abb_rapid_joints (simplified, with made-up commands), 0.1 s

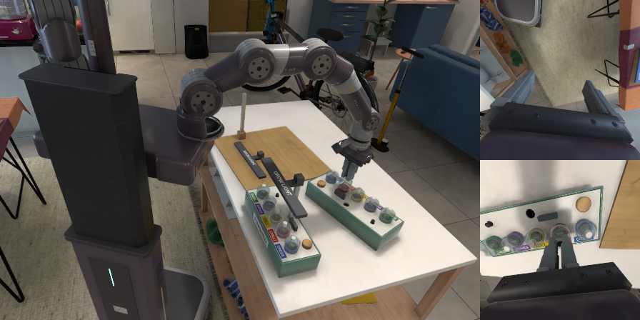R joints 67 59 17 63 0 41 -25, 259 -652 130, 0 0 -100, 67 74 0, 12. L joints 45 15 30 92 0 44 -45, 337 462 295, 0 0 -100, 0 100 0, 94. Torso joints 837. Base. Camera -691 -436 803, 80 14 -58, 22 -97 6
T_ROB_R: MoveAbsJ [66.8,58.5,17.1,63.0,0.1,41.3,-25.0], v10, fine, tool0;
T_ROB_R: g_MoveTo 11.6;
T_ROB_L: MoveAbsJ [44.7,14.6,29.5,91.6,0.0,44.3,-44.7], v10, fine, tool0;
T_ROB_L: g_MoveTo 94.0;
Set_torso [836.9];
Set_base [0.0,0.0,0.0];

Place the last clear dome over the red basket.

T_ROB_R: MoveAbsJ [66.9,59.9,17.3,62.3,0.1,40.4,-25.1], v80, fine, tool0;
T_ROB_R: g_MoveTo 9.1;
